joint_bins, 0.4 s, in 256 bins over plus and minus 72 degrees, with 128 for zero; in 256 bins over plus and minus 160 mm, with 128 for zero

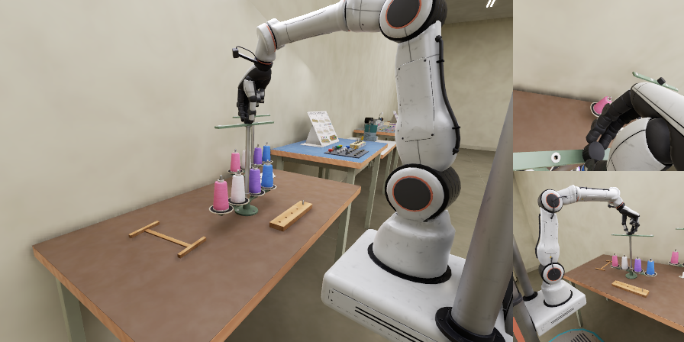R joints 8 6 86 -30 61 7, 675 -107 393, 0 0 -100, 90 -45 0, 21, tips 18 44 176, 34 85 177, 9 87 178, -14 60 80, -31 59 72. Torso joints 438. Base. Camera -11 640 458, 62 -74 -27, -76 -65 3

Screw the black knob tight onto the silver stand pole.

126 129 127 119 132 140 10 130 134 124 128 125 126 128 125 126 128 128 128 128 128 128 128 128 128 128
